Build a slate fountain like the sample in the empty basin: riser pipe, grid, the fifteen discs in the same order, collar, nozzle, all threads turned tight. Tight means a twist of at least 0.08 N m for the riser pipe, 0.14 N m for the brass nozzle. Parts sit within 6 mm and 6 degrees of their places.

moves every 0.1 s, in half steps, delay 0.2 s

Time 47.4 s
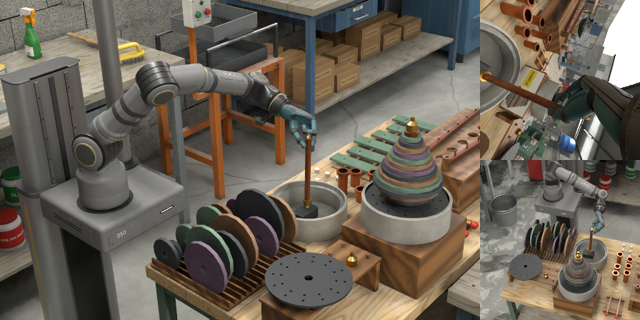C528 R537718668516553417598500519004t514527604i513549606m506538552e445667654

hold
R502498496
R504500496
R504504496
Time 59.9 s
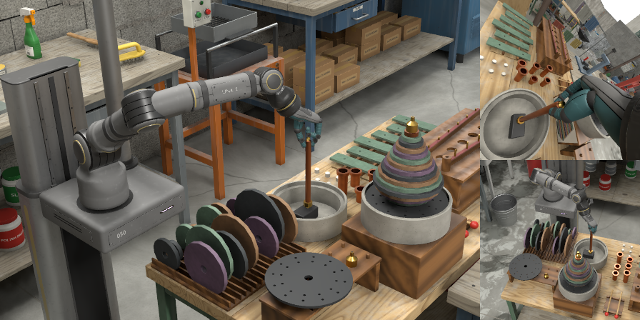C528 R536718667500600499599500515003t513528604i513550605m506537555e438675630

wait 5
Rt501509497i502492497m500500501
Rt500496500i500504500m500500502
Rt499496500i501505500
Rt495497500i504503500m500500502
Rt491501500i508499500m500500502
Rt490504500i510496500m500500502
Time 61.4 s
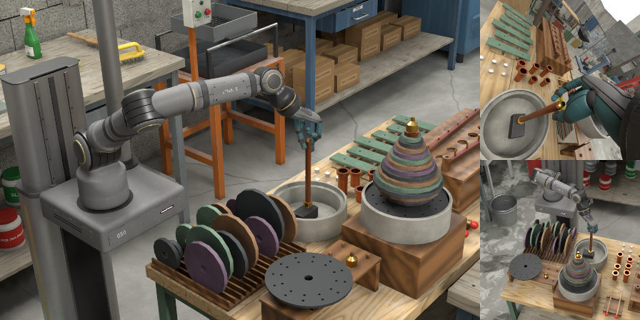C528 R536718667500600499599500515004t503527604i524551605m506538557e438675630

Rt514510497i495489495m500500501
Rt513510497i495489495
Rt513511496
Rt513514495i496488494
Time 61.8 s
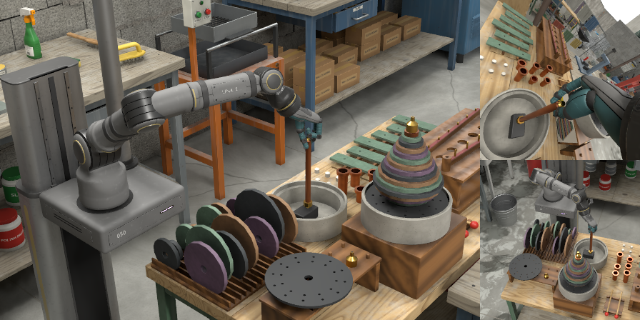C528 R536718667500600499599500515000t505532604i521545605m506537558e438675630

Rt512516494
Ri497486493m500500501
Rt511518493
hold
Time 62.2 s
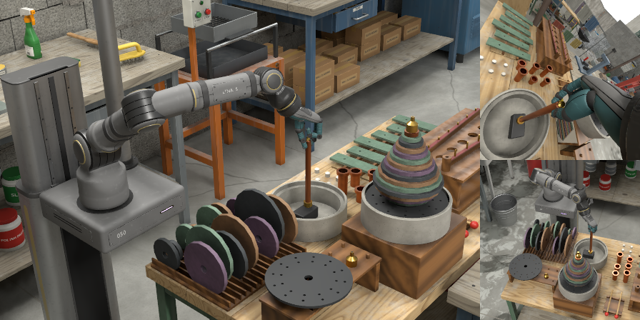C528 R536718667500600499599500515001t508529605i519547605m506537558e438675630

hold
Rt502500499i500502500
Rt501497499i499505500
Rt500496499
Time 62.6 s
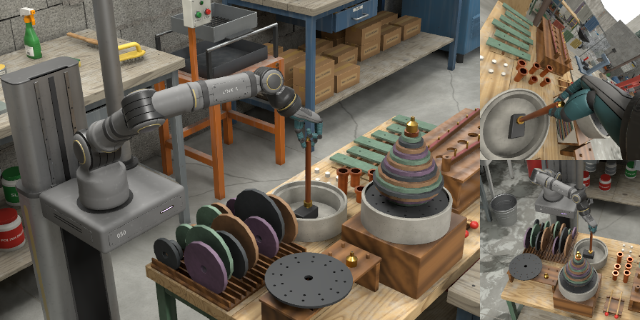C528 R537718667500600499599500515003t513528605i513549605m506537559e438675630

Rt497497500i502503500
Rt492500500i507500500
Rt489503500i510497500
Rt490506500i510495500
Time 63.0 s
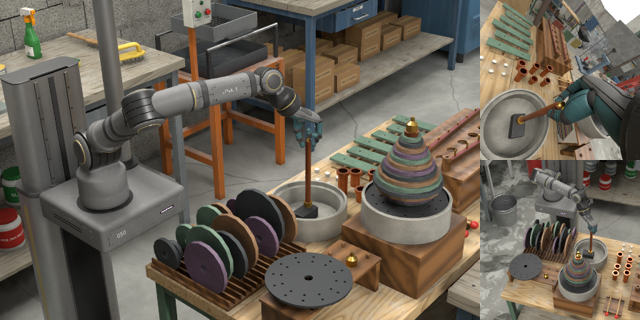C528 R536718667500600499599500515009t513524604i513554605m506538559e438675630

Rt497508499i504493499
Rt506512498i497488497
Rt512516497i493484495
Rt514511498i494488496
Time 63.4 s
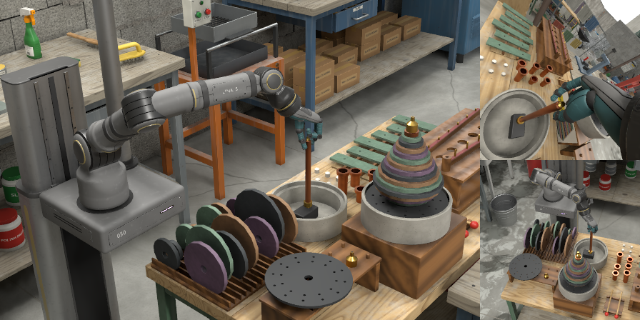C528 R536718667500600499599500515002t502529604i524549605m506538559e438675630

hold
Rt513511497
Rt513513495i497488494
Rt512515494i497487493
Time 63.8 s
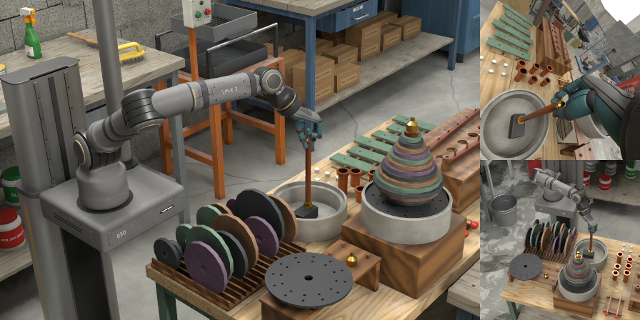C528 R536717667500600499599500515000t506530605i520547605m506538559e438675630

R498500500t512516494i498486493
Rt510518493
Ri499484493
hold
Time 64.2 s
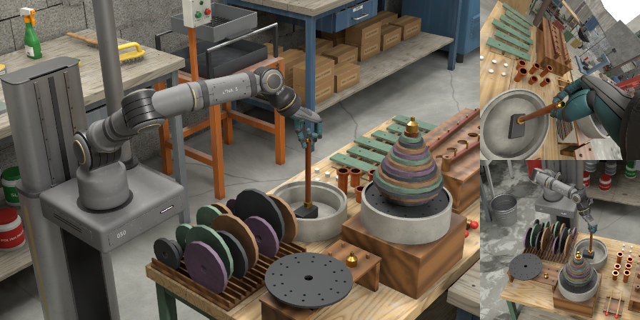C528 R536717667500600499599500515002t510528605i517548605m506538559e438675630

Rt504500500i496501500
Rt502498499i500503500
Rt502496499i500505500
Rt500497499i501504499
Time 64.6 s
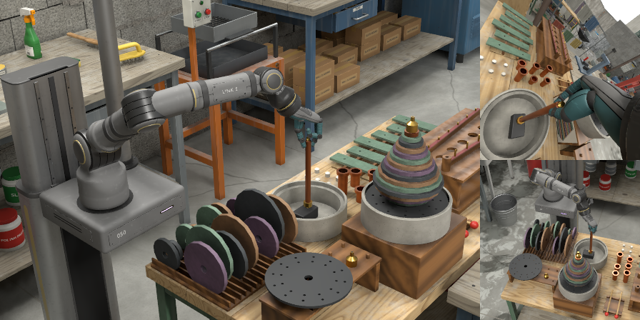C528 R536718667500600499599500515004t513527605i513550605m506538559e438675630

Rt494499500i505502500
Rt490502500i509498500
Rt489505500i510495500
Rt494506500i506494500
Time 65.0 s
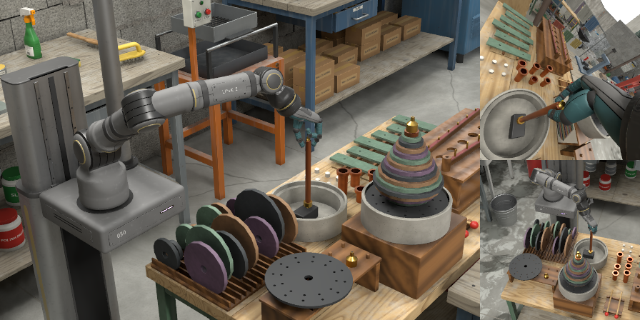C528 R536718667500600499599500515009t512524604i515554605m506538559e438675630

Rt502510499i499490498
Rt509514497i494486495
Rt512516496i493484493
Rt514511498i496489496
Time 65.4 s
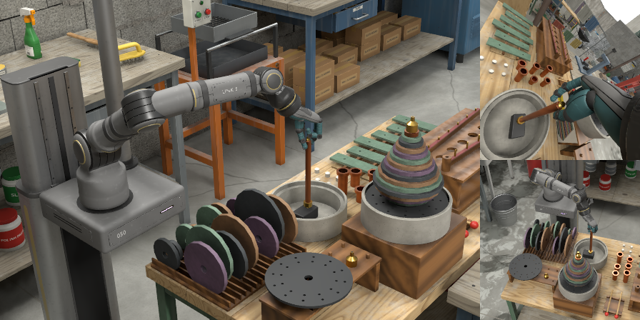C528 R536718667500600499599500515000t503530604i523548605m506538559e438675631

Rt514511497i498490496
Rt513514496i500490496
Rt511515495i497487494
Rt510516493i497486493
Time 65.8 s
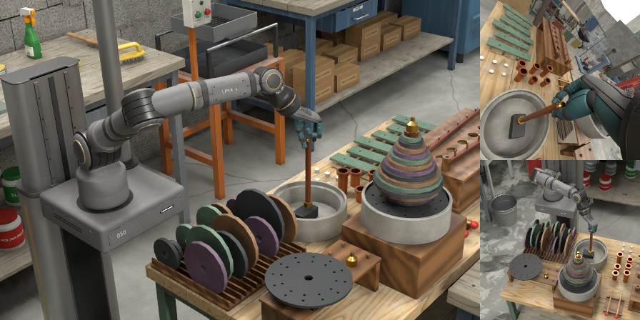C528 R536717667500600499599500515001t507529605i519547605m506538559e438674631

Rt510517493
Rt508519492
hold
Ri503484494
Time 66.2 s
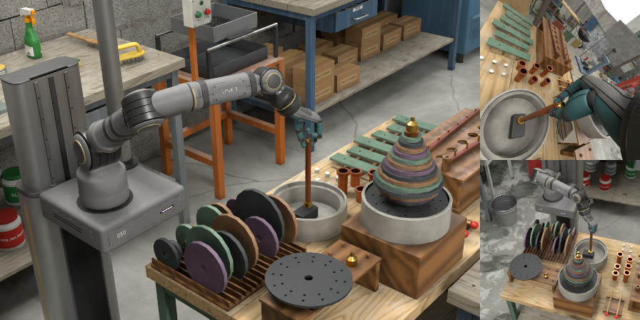C528 R536718667500600499599500515003t512528605i514549605m506538559e438675630

Rt499499499i500502500
Rt499495500i499505500
Rt498495500
Rt495497500i503503500
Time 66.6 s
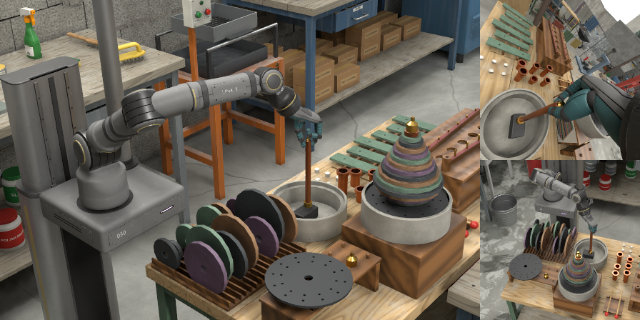C528 R536718667500600499599500515003t515528605i514550605m506538559e438675630

Rt491501500i508499500
Rt489504500i511496500
Rt491506500i508494500
Rt498508499i502492499
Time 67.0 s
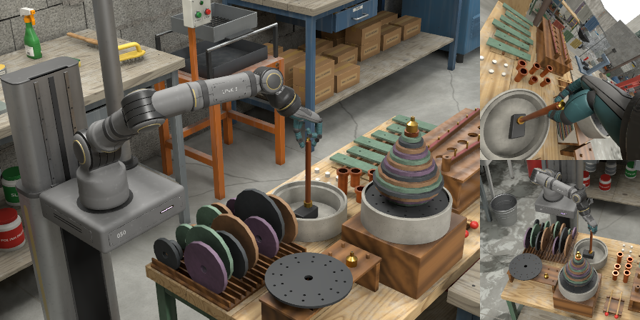C528 R536718667500600499599500515010t510524605i516554605m506538559e438675630

Rt507513498i496487496
Rt512516496i493484494
Rt514511498i495489496
hold
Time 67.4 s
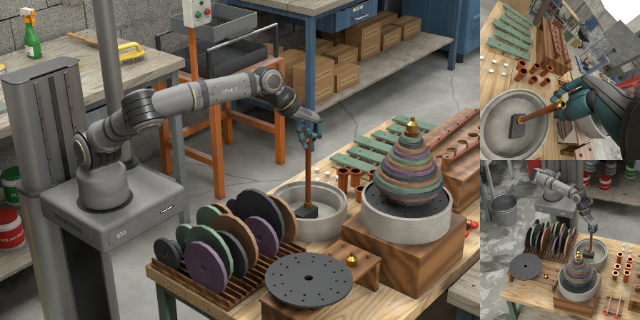C528 R536718667500600499599500515000t504531604i522546604m506538559e438675630

Rt514512496i497490495
Rt512514495i496488494
Rt512515494
Rt511517493i498486493
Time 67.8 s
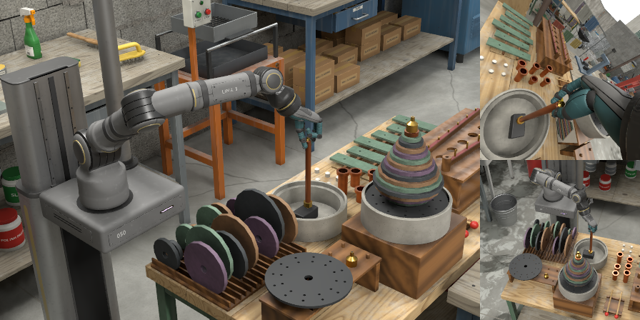C528 R536717667500600499599500515000t507530605i520546605m506538559e438674630

hold
Rt508519492i500484493
hold
Rt502500499i499501500
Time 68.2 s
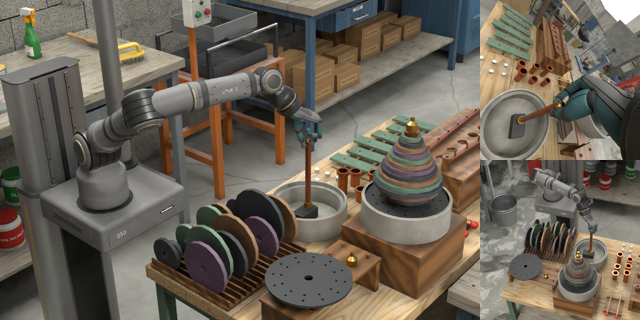C528 R536718667500600499599500515003t511528605i516549605m506538559e438675630

Rt500497499i500504500
Rt499496500i499505500
Rt497497500i501503500
Rt493499500i506501500
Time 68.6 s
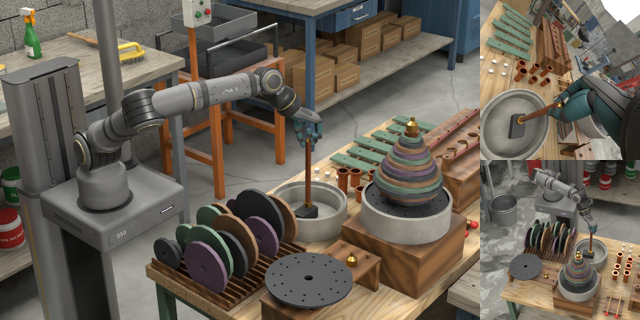C528 R536718667500600499599500515006t514526604i513551605m506538559e438675630

Rt489503500i510498500
Rt489505500i510495500
Rt495507500i505494500
Rt504511499i498489498
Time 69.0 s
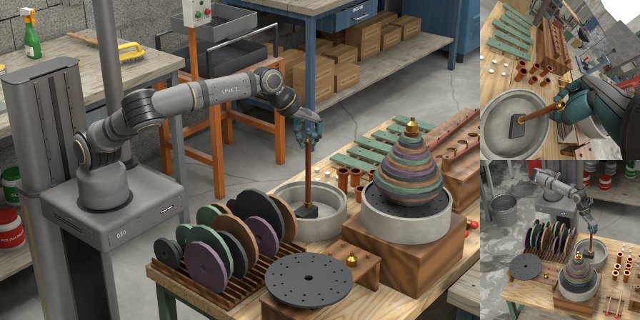C528 R536718667500600499599500515009t508524604i518554605m506538559e438675630

Rt511515497i493485495
Rt513516496i494484493
Rt514511497i496490495
Ri496489495
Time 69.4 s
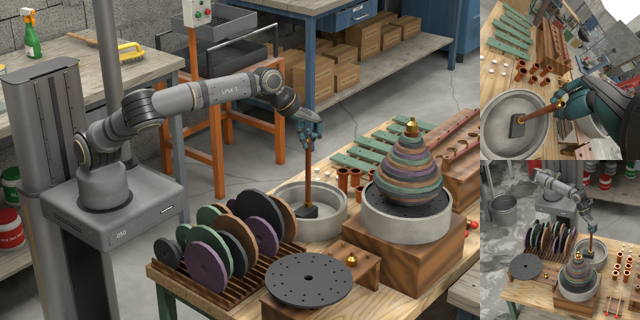C528 R536718667500600499599500515000t504531604i521546605m506538559e438675630

Rt513512496i494489494
Rt512514495
Rt512515494
Rt511516493i494487493
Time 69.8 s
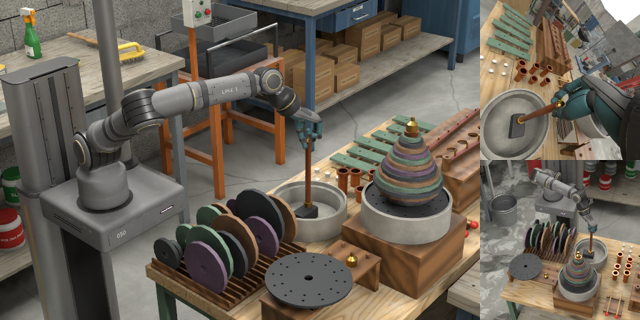C528 R536718667500600499599500515000t507530605i521546605m506538559e438675630

Rt511517493
hold
Ri503484494
Rt502499499i500503500
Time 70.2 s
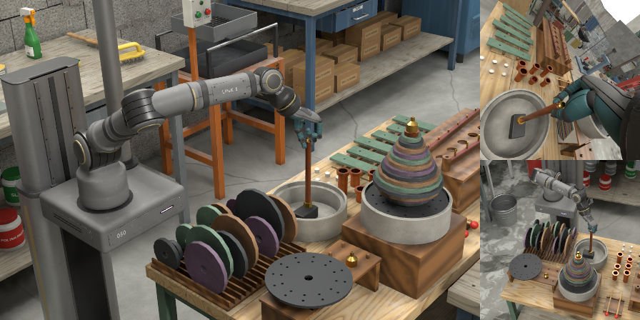C528 R536718667500600499599500515003t510528605i513549605m506538559e438675631

Rt501496499i500505500
Rt499496500
Rt495498500i504502500
Rt490501500i508499500
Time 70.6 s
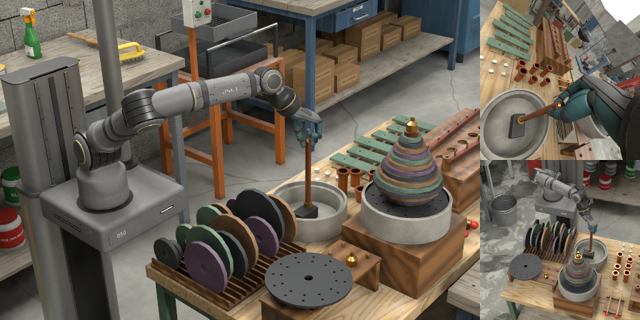C528 R536718667500600499599500515006t514526604i513552605m506538559e438675630

Rt488504500i510496500
Rt492506500i507495500
Rt501509499i501492498
Rt509514498i495486496
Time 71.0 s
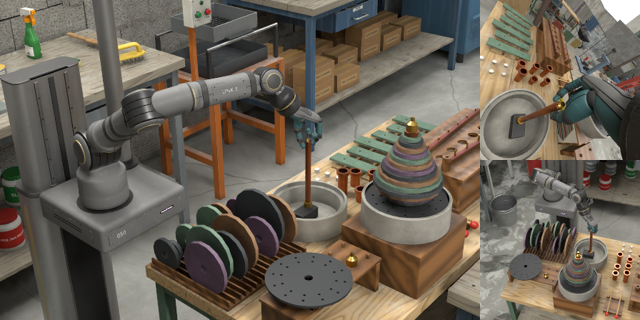C528 R536718667500600499599500515007t505525604i521553605m506538559e438675630

Rt513516496i494484494
Rt514511498i495489496
Rt514511497
Rt513512496i495489494
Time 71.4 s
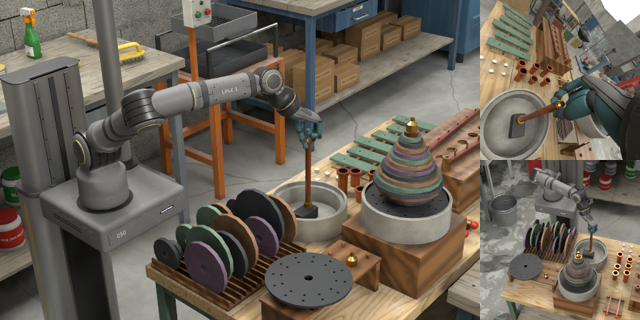C528 R536718667500600499599500515000t504531604i522545604m506538559e438675630

Rt513514495i497488494
Rt512516494
Rt510517493i498486493
Rt509518492i498485493
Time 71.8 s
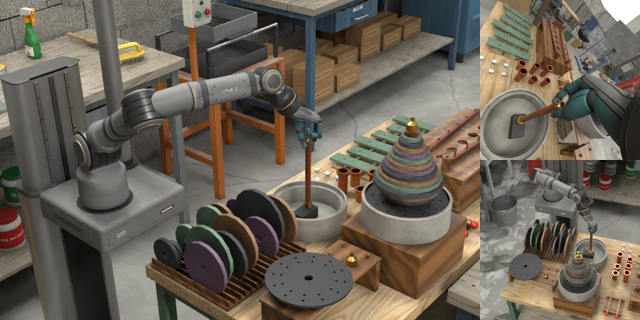C528 R536717667500600499599500515002t509528605i518548605m506538559e438675630

Ri499484493
hold
Rt501500499i500502500
Rt500497500i500505500
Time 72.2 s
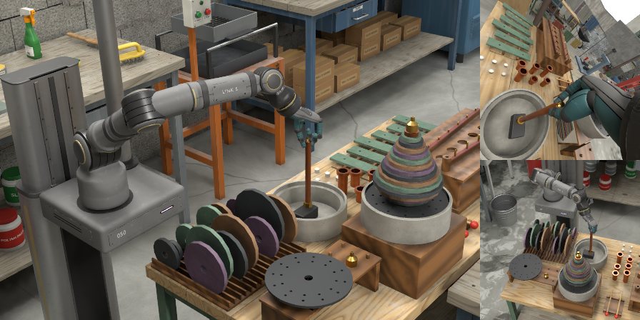C528 R536718667500600499599500515003t513528605i514549605m506538559e438675630

Rt499496500i499505500
Rt496497500i502503500
Rt492500500i507500500
Rt488503500i510497500
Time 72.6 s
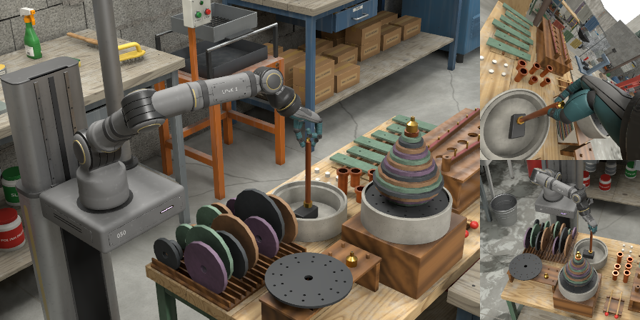C528 R536718667500600499599500515007t514525604i513553605m506538559e438675630

Rt489505500i509495500
Rt496508499i503493499
Rt506512498i497488497
Rt512516497i493484495
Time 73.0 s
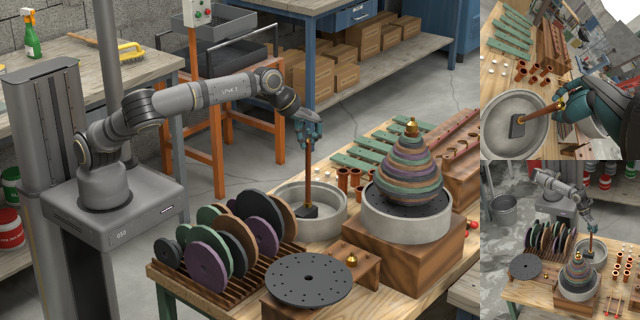C528 R536718667500600499599500515006t503526605i523552605m506538559e438675631

Rt515511498i495488496
Ri496490496
Rt514512496
Rt513513495i497488494
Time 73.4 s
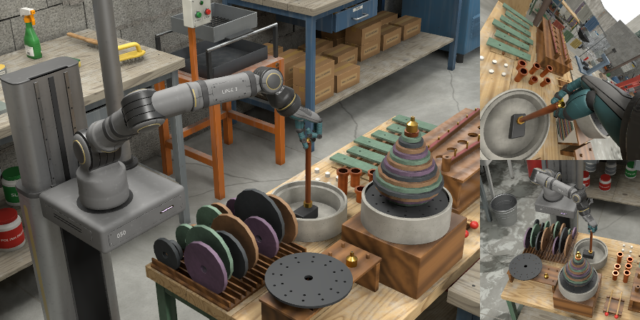C528 R536717667500600499599500515000t504531604i520546605m506538559e438674630

Rt512515494
Rt511516494i497486493
Rt511517493
Ri497485493
